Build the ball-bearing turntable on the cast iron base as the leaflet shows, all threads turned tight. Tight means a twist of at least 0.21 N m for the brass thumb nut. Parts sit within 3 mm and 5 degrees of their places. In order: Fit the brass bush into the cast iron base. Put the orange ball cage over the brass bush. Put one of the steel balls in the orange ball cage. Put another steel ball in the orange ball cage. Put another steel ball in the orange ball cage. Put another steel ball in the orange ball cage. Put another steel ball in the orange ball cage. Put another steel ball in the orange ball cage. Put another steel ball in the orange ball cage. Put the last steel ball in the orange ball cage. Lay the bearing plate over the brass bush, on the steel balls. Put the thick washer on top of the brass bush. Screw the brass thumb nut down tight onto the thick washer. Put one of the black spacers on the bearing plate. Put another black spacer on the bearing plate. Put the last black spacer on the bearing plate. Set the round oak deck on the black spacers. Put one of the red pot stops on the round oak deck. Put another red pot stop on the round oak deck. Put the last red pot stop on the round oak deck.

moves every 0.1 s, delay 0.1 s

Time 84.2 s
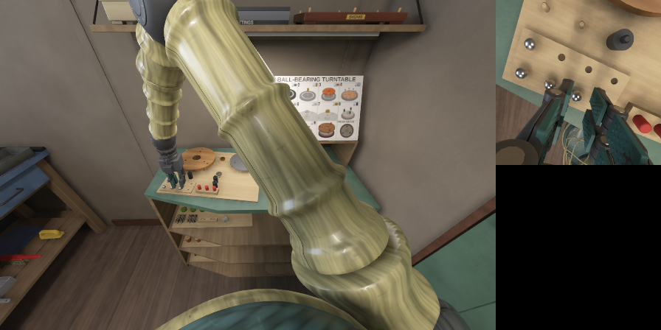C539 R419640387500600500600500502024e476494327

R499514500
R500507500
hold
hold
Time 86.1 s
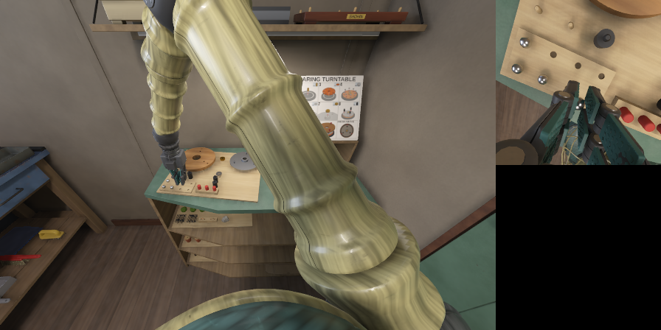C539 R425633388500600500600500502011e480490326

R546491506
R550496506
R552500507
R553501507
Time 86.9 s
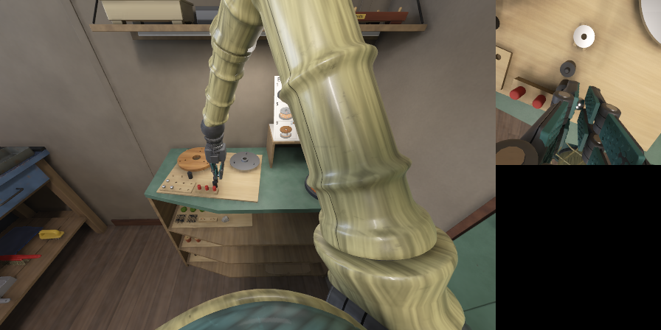C539 R468630394499600500600501502011e507479331

R552501507
R553501506
R553500506
R553501506
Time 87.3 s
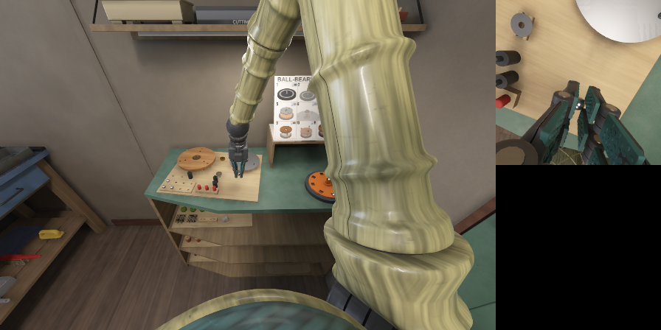C539 R491631397499600500600501502011e522476334

R553500507e536498505
R553501507e536499504
R552501507e534500503
R551500507e533500502
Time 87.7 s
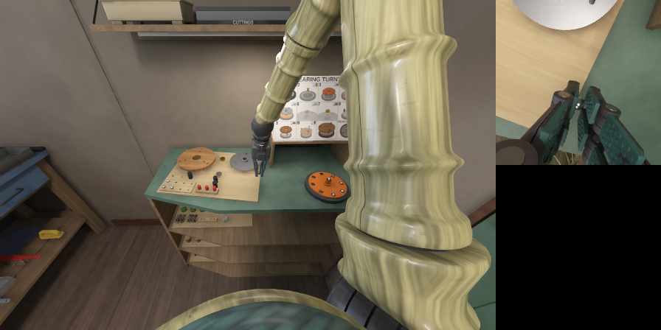C539 R515631400499600500600501502011e539475336

R552500507e533501501
R553501507e533502500
R553501507e534503499
R552500507e533503499
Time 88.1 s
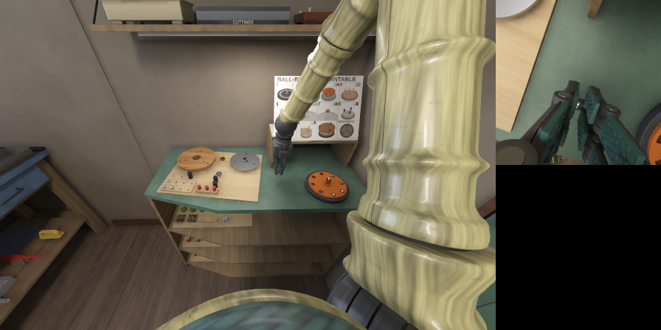C539 R538632404499600500600501502011e555476337

R551500507e533504498
R552500507e533505497
R553501506e532506497
R552501507e532507497
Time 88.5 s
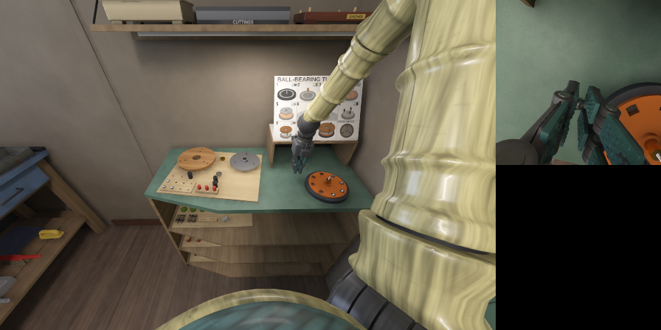C539 R561632407499600500600501501011e571478336

R550501507e531508497
R547502506e528508497
R542503506e524508498
R534505504e518508500
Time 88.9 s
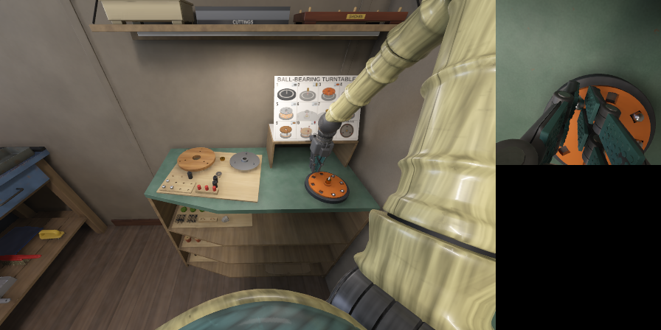C539 R583633410499600500600501501011e586481335

R525506503e513507502
R516507502e509507503
R510507501e505506504
R504505500e502504503
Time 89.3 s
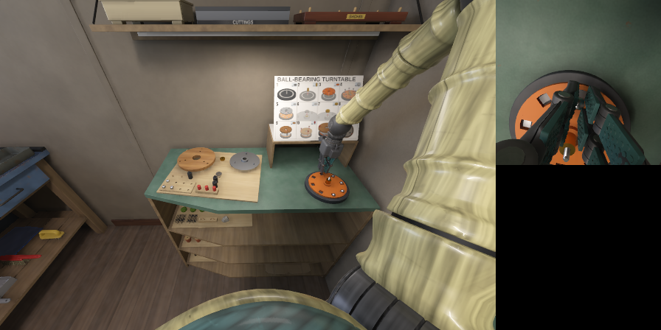C539 R593636412499600500600501501011e593485335

Re500501501
hold
hold
hold
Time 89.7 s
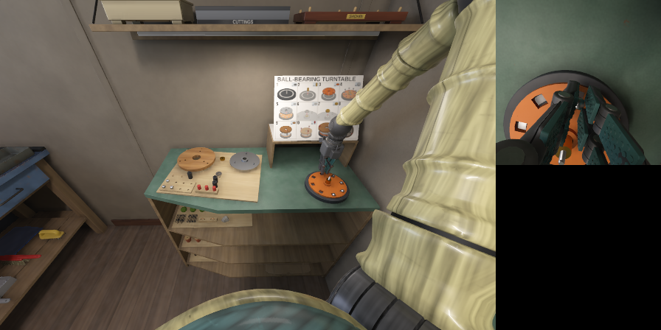C539 R593637412500600500600500501011e594486336

hold
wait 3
R499506500
R498512500
R499511500
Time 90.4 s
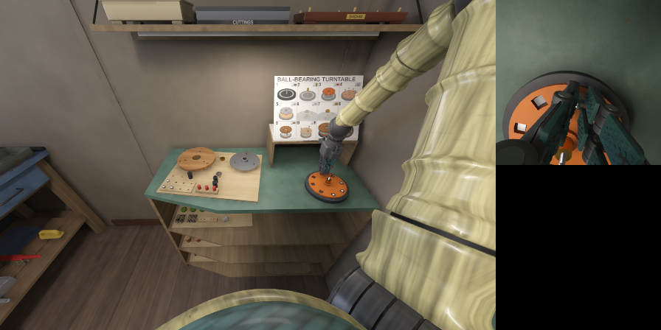C539 R593639412500600500600500501011e594487337

R499506500500500500510
R499502499
hold
hold
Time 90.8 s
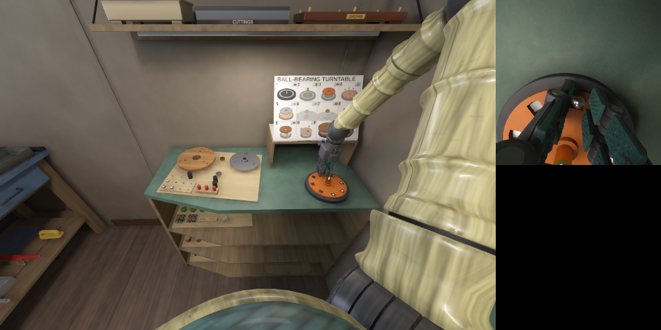C539 R593641412500600500600500501021e593488339

hold
hold
R500491499
R499484499
R495481498
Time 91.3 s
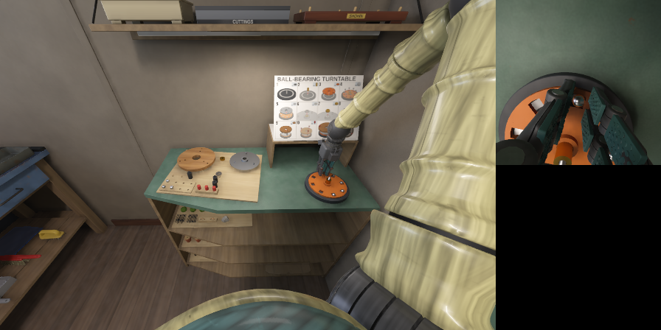C539 R593639412500600500600500501021e593488338

R489482498
R479485497
R469488495
R458491493e476488498
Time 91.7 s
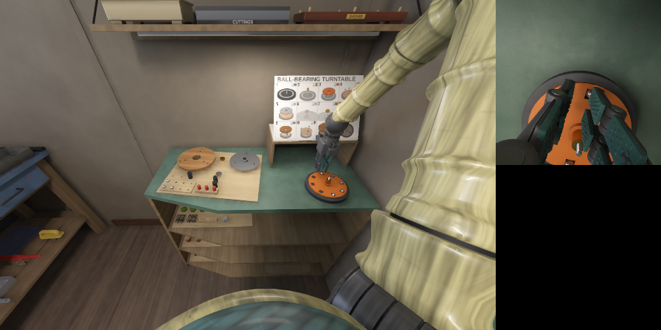C539 R586632411500600500600500501021e590483334

R450494492500499500500e472489500
R447497491e468490502
R445499491500499500500e466492503
R444499491
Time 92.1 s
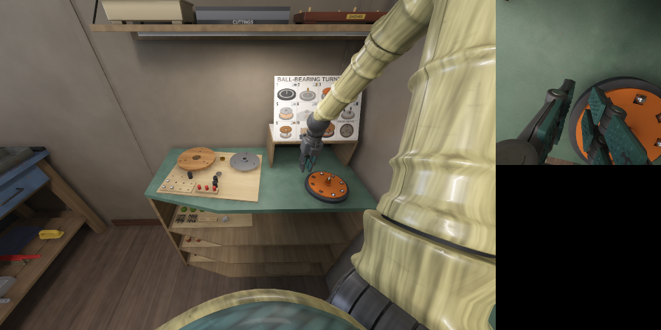C539 R565631407500600500600500502021e577478334

R445499491
R445499491500499501500
R445499491500499501503
R445500491
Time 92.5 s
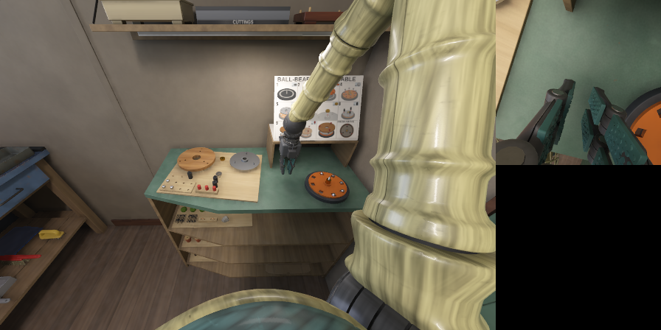C539 R541630403501600500600499504021e560475335

R445500492500499501500
R445499493
R445499493e468500500
R444499493500499500500e468501499
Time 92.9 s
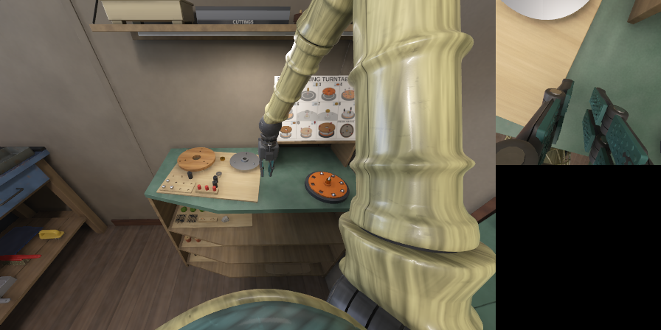C539 R517631399500600500600500504024e543474335

R444499493e466502499
R445499493500499501500e466503498
R445499494
R445500495
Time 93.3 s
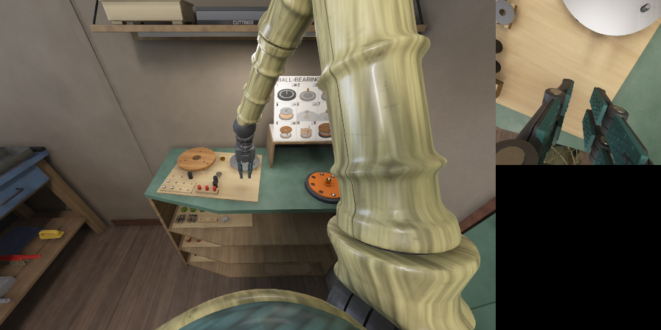C539 R493631396501600500600499506024e527475334

R444500495500499501500
R444500494
R445499494
R445499495500499501500
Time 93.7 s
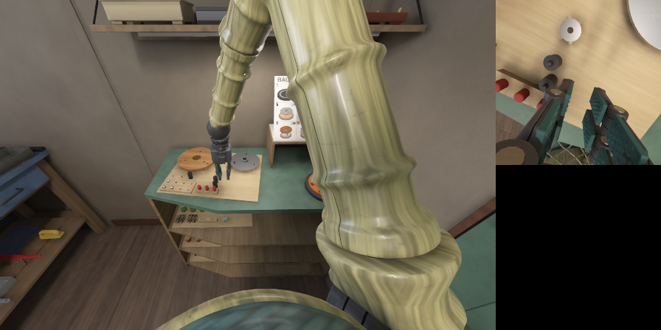C539 R469631393501600500600499507024e511478332

R446499496
R445500496
R444500496
R445500496500499500500
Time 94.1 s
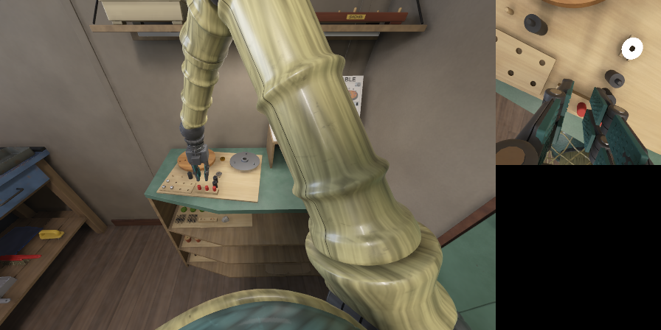C539 R444631391500600500600500507024e496482329

R446500496
R450502496500499501500
R455504496
R464507497e482516502
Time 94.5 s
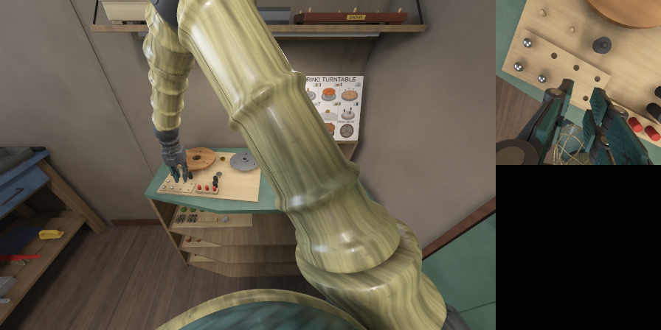C539 R422632389501600500600499509024e482489326

R472509498
R482512499
R490513499
R496509500
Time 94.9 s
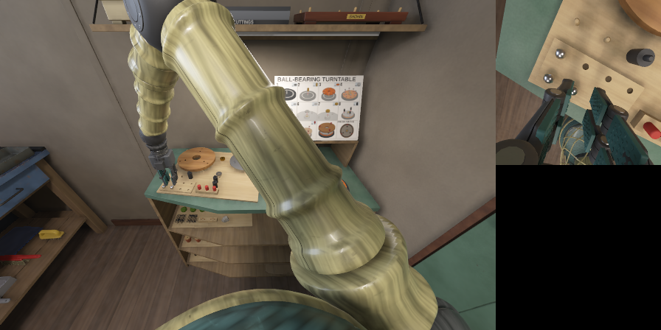C539 R411636388500600500600500509024e474495327

R499503500
hold
hold
hold
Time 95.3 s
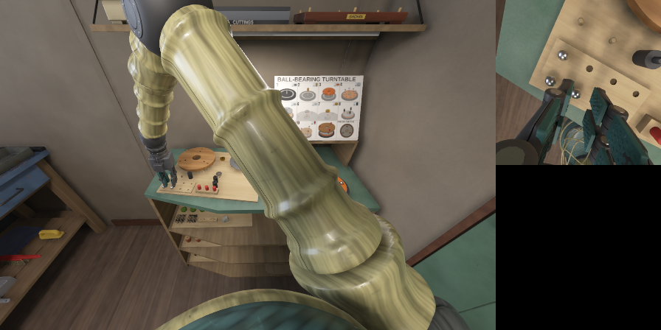C539 R410638388500600500600500509024e473497328

R499508500
R498516500
R498518500
R499515500
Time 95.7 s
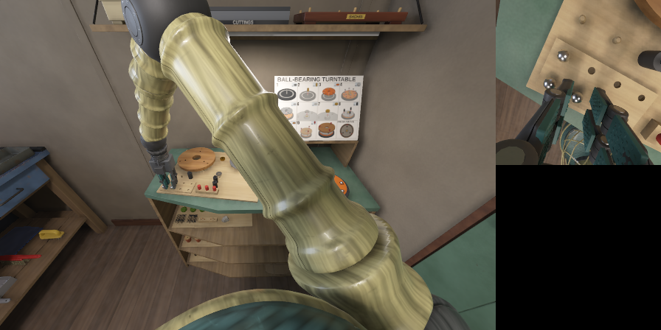C539 R409642388500600500600500509024e472499329

R500508500
hold
hold
R500500499500500500476
hold
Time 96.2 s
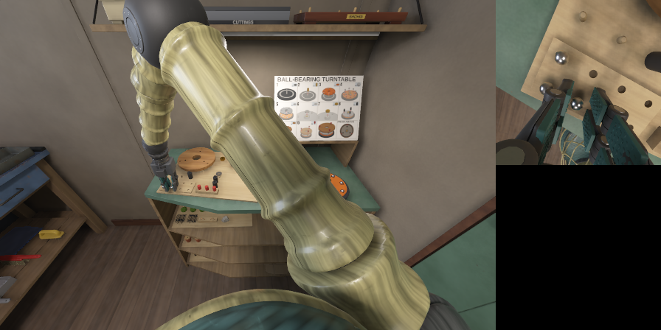C539 R409645388500600500600500509024e470502330

R500499500
hold
hold
hold
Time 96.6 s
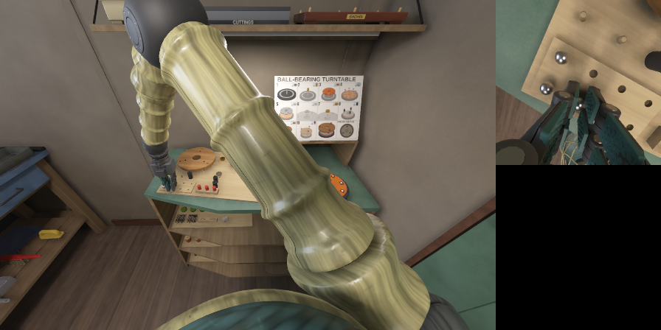C539 R409645388500600500600500509011e471502330

R500493500
R500485500
R504478499
R510474498
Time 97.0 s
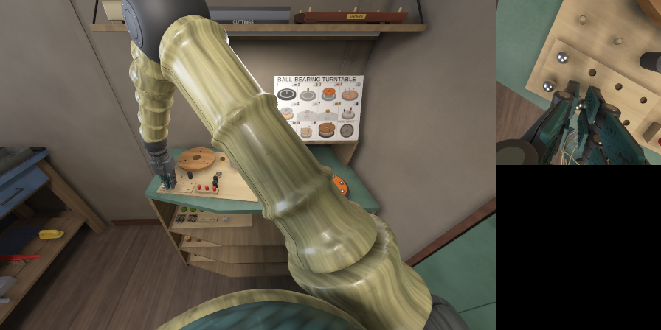C539 R410641388500600500600500509011e471500329

R520475498
R530480499
R542487498
R550493498
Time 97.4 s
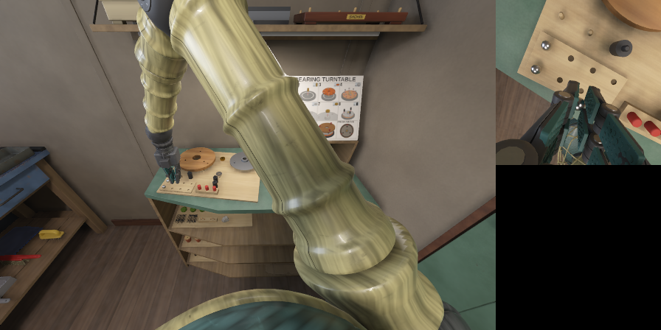C539 R420631388500600500600500509011e479491326

R554497497
R554499497
R555500497
R555500497
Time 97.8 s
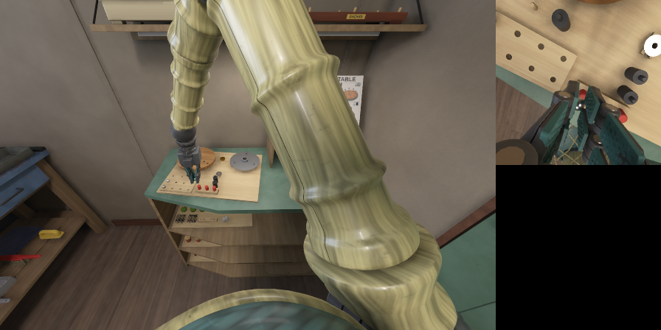C539 R443630387499600500600501509011e493482327

R556501497
R555501497
R555501497
R555500497
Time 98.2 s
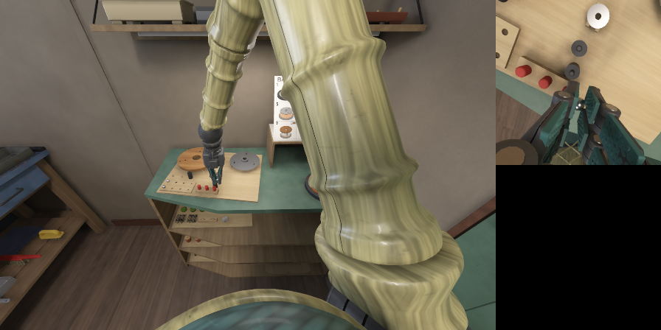C539 R468631386499600500600501509011e507476328

R555501497e536491503
R556501497
R556501498
R555500498
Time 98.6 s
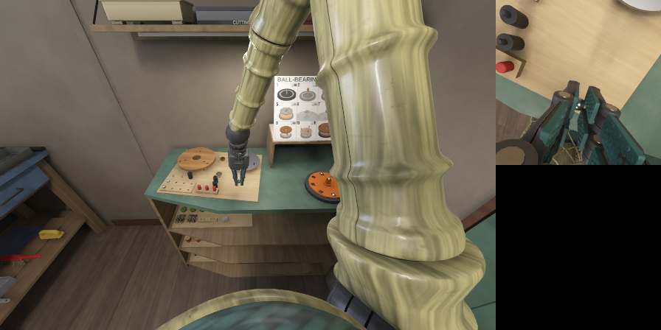C539 R492631385499600500600501509011e524472329

R555500497
R556500497
R556501497
R555501498
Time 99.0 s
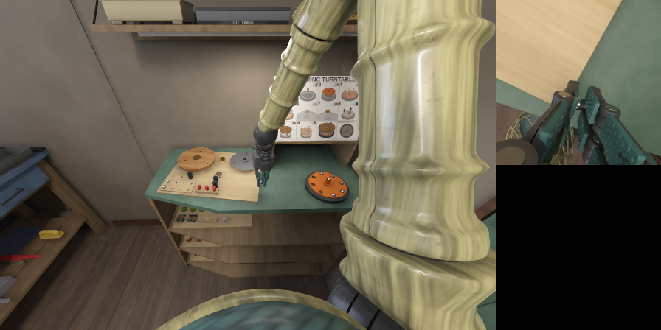C539 R517631384499600500600501509011e540470329

R555501498
R555500498
R556500498
R556500498e537501492
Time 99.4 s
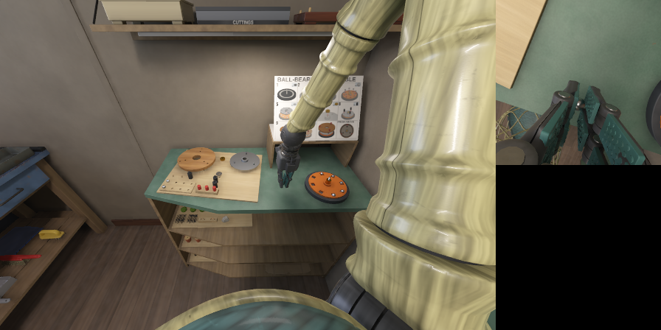C539 R541632383499600500600501509011e557469327

R556501498e537502492
R555501498e534502491
R551501498e530503492
R546503498e526504494
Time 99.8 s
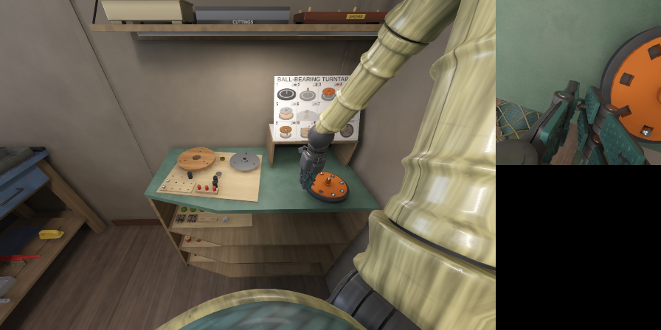C539 R565632382499600500600501509011e575470324

R538504499e521505497
R530506500e515505500
R520507500e508505503
R511508500e504505506
